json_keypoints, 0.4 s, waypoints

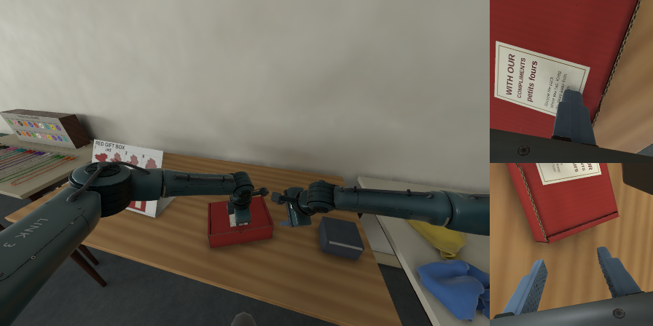R 517 -134 927, 49 26 -83, 85 7 52, 60. L 528 14 877, 21 3 -98, -96 -17 -21, 0. Base. Camera 119 -1 1383, 85 0 -53, -1 -100 0
{"right": {"points": [458.0, -165.2, 1026.8, 482.8, -136.8, 906.0, 551.1, -131.5, 947.9]}, "left": {"points": [502.9, 10.4, 994.1, 518.1, 12.5, 874.7, 537.4, 16.0, 878.9]}, "base": [0.0, 0.0, 0.000]}

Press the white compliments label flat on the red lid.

{"right": {"points": [457.9, -165.2, 1026.5, 482.7, -136.9, 905.7, 551.0, -131.5, 947.6]}, "left": {"points": [503.4, 10.6, 984.4, 518.5, 12.7, 865.0, 537.8, 16.2, 869.1]}, "base": [0.2, -0.1, 0.000]}
